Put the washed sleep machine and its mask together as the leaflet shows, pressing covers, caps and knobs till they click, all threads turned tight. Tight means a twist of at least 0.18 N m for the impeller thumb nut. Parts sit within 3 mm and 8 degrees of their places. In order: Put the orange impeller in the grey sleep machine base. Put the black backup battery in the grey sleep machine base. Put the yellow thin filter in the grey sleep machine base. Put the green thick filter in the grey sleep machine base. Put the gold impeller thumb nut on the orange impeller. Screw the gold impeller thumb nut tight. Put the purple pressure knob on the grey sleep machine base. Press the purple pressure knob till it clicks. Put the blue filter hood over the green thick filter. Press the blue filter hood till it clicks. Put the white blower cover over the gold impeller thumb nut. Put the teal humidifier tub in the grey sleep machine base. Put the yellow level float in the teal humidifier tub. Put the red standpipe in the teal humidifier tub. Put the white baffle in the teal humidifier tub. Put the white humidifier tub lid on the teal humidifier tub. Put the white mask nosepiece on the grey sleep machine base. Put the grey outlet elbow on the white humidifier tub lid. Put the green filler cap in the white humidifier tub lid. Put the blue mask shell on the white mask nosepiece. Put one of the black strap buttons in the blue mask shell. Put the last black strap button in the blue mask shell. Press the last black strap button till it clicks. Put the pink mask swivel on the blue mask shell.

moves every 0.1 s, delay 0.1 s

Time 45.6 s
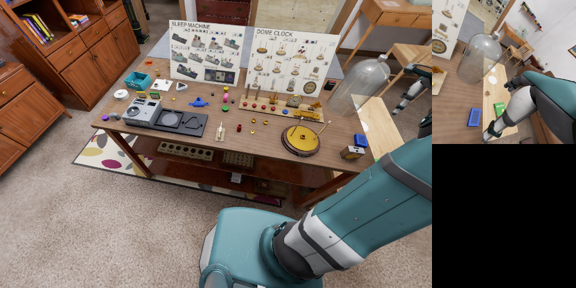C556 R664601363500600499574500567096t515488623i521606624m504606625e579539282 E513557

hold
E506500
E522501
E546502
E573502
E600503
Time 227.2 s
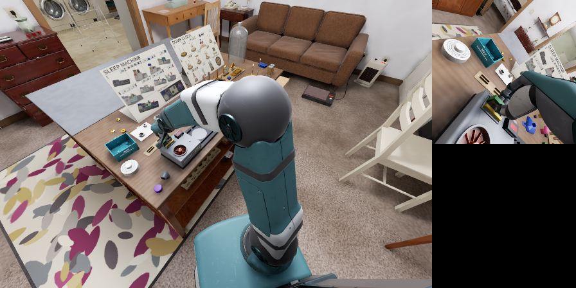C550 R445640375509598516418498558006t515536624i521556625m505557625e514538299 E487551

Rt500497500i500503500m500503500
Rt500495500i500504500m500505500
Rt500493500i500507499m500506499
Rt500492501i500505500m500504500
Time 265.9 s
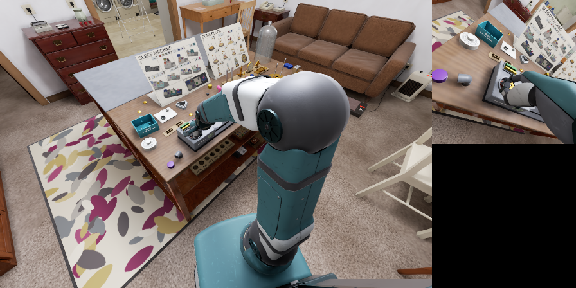C550 R482641376506599487456514589000t532578595i531605623m505540564e527534294 E487551

R504500511500502500500i500508497
R508499510500503500500
R510499509500503500500i498505498
R512500505500504500500i497501500
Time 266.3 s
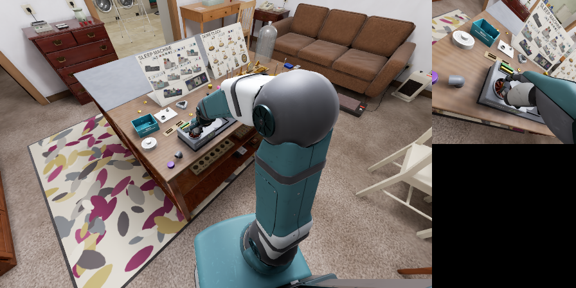C550 R483641380506599487458514590000t532578595i533613620m505540564e526535296 E487551

R513500500i496500500
R513500495501502500500i497498501
R510500492i499497502
R505500495500501500500
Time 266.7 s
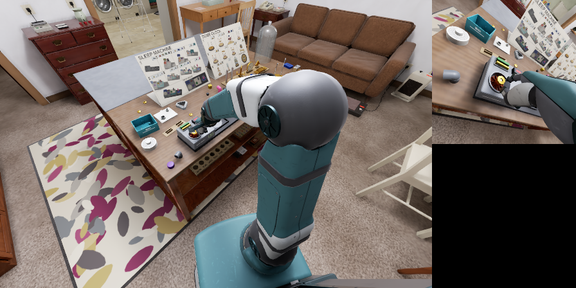C550 R488641379505599488462514591000t532578595i528613620m505540564e528534295 E487551

Ri500497501
Ri501499500
hold
Ri500498500
hold
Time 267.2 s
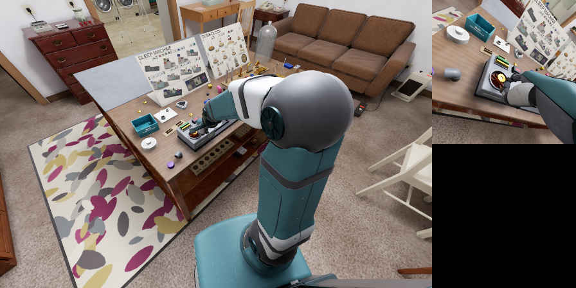C550 R489641378505599487462514592000t532578595i529610621m505540564e528534294 E487551

hold
Ri500499501
Ri500498501
Ri501499501
R500499500i501500500
R500497500
R500493500
R497490502501498500500
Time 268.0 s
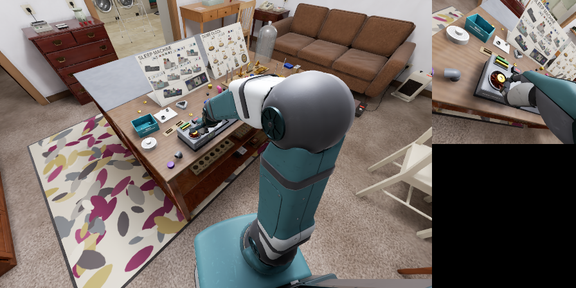C550 R489641379505599487462514592000t532578595i529609622m505540564e528534294 E487551

R490489507504494499500i500501500
R483491513507490498500
R476494517509487498500
R473496517510486498500
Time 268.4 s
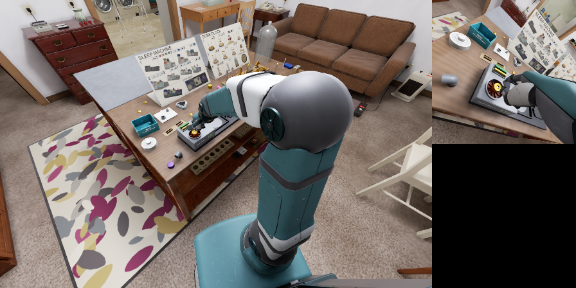C550 R484636383508600495453508588000t532578595i529610622m505540564e528534294 E487551

R477497514509488498500
R484499509506492499500
R492500504503496500500
hold
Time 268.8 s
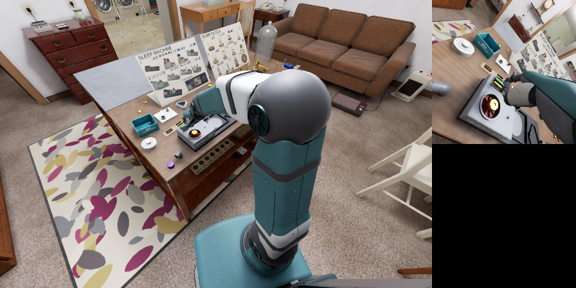C550 R476635389511599507440500580000t532578595i529610622m505540564e525535297 E487551

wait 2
R500500500500500500500
hold
Rt500498503m500500501
Rt499482517i498499501m500498514
Rt493452530i496497502m500513543
Rt488427526i496496502m500547556
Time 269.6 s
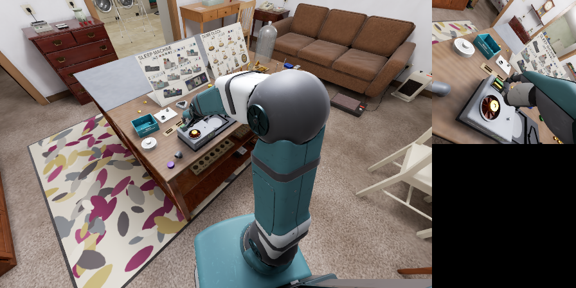C550 R475635389511599508440500580000t532574600i529610622m505539568e524535298 E487551

Rt487436513i497497501m501559543
Rt488452499i498498501m501548518
Rm501528502
Rm500514499
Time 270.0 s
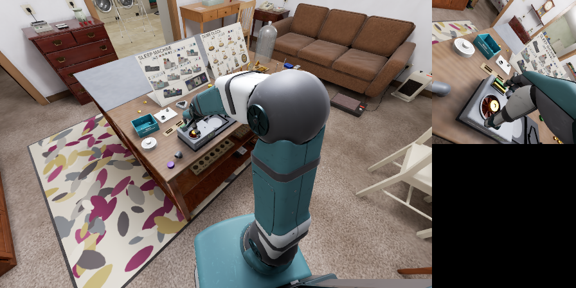C550 R475635389511599508440500580085t519500626i524606624m506593626e524535298 E487551

Rm500507500
Rt500503501i500497501m500497500
R500500500502497499500t500516501i500485501m500487500
R499502499504493497500t500515501i500486501m500488500
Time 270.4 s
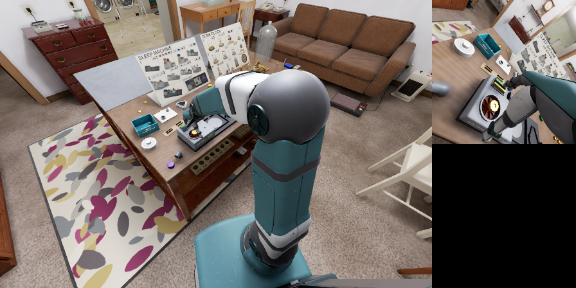C550 R475635389511599508440500580096t515488623i524606624m506606625e524535298 E487551

R499503498506489494500t500511500i500489500m500488500
R499505498508485492500t500509499i500490499m500488500
R499504498508486492500t500512500i500489500m500488500
R499503498506489493500t500513500i500489500m500488500
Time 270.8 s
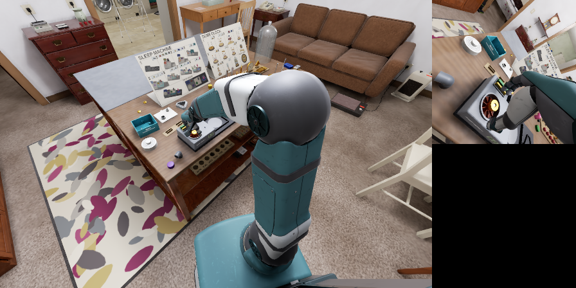C550 R475637389517597519428499569068t515505624i524588626m506589625e524535297 E487551

R500501499504493496500t500512500i500488500m500488500
R500501500t500510500i500488500m500488500
Rt500508500i500495500m500495500
Rt500502500i500496500m500495500
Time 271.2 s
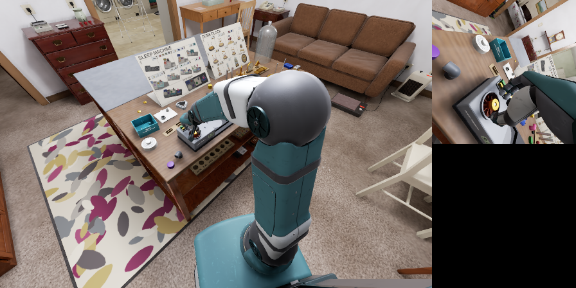C550 R475637389520594527421500561038t515520624i524573625m506573625e524535297 E487551

Ri500499500m500499500
Rt500502499i500496499m500497499
Rt500501500i500499500m500499500
Rt500504500i500498500m500498500
Rt500507498i500497499m500497499
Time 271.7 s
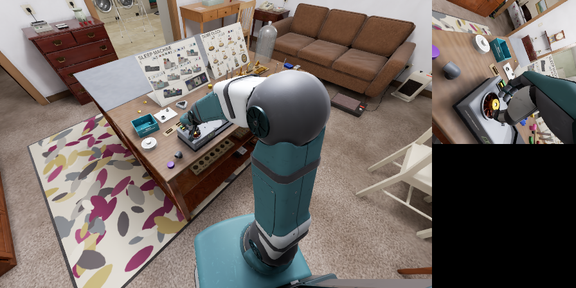C550 R475638388520594527421500561029t515524624i524568625m506569625e524535297 E487551

Rt500501500i500501500m501500500
Ri500502500m500501500
Rt500496501m500502501
hold
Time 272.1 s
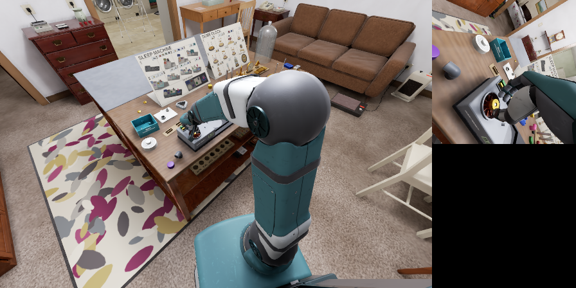C550 R475638388520594527421500561028t515526624i524569625m506568625e524535297 E487551

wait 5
R500503500
R501507500
R501510500
R501511500
